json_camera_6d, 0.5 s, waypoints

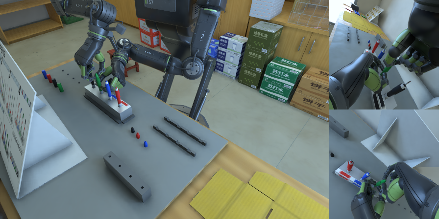R -243 -110 772, 6 73 68, -67 54 -52, 1, tips 16 34 106, 20 56 108, 7 45 62, -10 42 56, -22 42 51. L -241 -75 797, -69 70 -17, -64 -49 59, 0, tips 18 -36 106, 18 -57 108, 6 -46 62, -10 -43 56, -22 -42 50. Base. Camera 1361, -3 -75 -66
{"right": {"position": [-0.243, -0.110, 0.772], "rotation": [0.744, 0.422, -0.517, -0.665, 0.537, -0.519], "gripper": 0.001, "thumb": [0.016, 0.034, 0.106], "index": [0.020, 0.056, 0.108], "middle": [0.007, 0.045, 0.062], "ring": [-0.010, 0.042, 0.056], "little": [-0.022, 0.042, 0.051]}, "left": {"position": [-0.241, -0.075, 0.797], "rotation": [-0.326, -0.518, -0.791, -0.642, -0.492, 0.588], "gripper": 0.000, "thumb": [0.018, -0.036, 0.106], "index": [0.018, -0.057, 0.108], "middle": [0.006, -0.046, 0.062], "ring": [-0.010, -0.043, 0.056], "little": [-0.022, -0.042, 0.050]}, "base": [0.000, 0.000, 0.000]}

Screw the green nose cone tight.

{"right": {"position": [-0.244, -0.110, 0.773], "rotation": [0.745, 0.428, -0.513, -0.665, 0.541, -0.515], "gripper": 0.009, "thumb": [0.017, 0.031, 0.106], "index": [0.020, 0.063, 0.108], "middle": [0.007, 0.044, 0.067], "ring": [-0.010, 0.041, 0.059], "little": [-0.021, 0.040, 0.053]}, "left": {"position": [-0.242, -0.075, 0.799], "rotation": [-0.329, -0.518, -0.789, -0.642, -0.491, 0.589], "gripper": 0.000, "thumb": [0.019, -0.045, 0.101], "index": [0.021, -0.045, 0.100], "middle": [0.006, -0.045, 0.063], "ring": [-0.011, -0.043, 0.056], "little": [-0.022, -0.042, 0.051]}, "base": [0.000, 0.000, 0.000]}
